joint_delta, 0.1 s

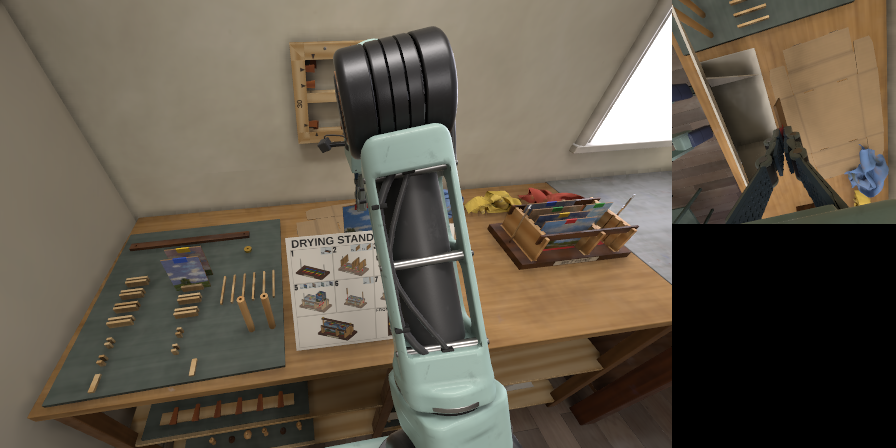R joints -13 34 -21 80 8 68 81, 587 -31 282, 0 -7 -100, 100 1 0, 3. Torso joints 453. Base. Camera 3 124 746, 74 -11 -67, -15 -99 0

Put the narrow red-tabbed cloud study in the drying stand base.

R500500500500500500500497 B500488500
